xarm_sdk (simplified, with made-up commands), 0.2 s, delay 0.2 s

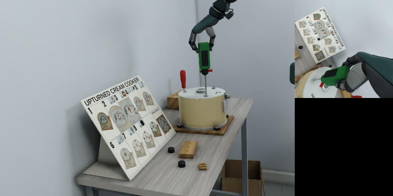R 294 -379 357, -16 -17 -97, 76 -65 -1, 35, tips 12 20 124, 23 69 125, 7 72 125. Base. Camera 1092 635 499, -44 -86 -25, -87 48 -10
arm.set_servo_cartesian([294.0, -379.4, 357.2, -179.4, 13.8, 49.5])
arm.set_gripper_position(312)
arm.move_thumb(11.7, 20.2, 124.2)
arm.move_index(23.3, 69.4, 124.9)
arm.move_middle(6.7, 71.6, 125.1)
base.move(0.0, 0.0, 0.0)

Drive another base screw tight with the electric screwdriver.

arm.set_servo_cartesian([290.5, -381.0, 355.9, -178.9, 13.7, 48.8])
arm.set_gripper_position(178)
arm.move_thumb(26.8, 65.2, 104.2)
arm.move_index(21.5, 47.6, 117.6)
arm.move_middle(5.2, 49.6, 116.5)
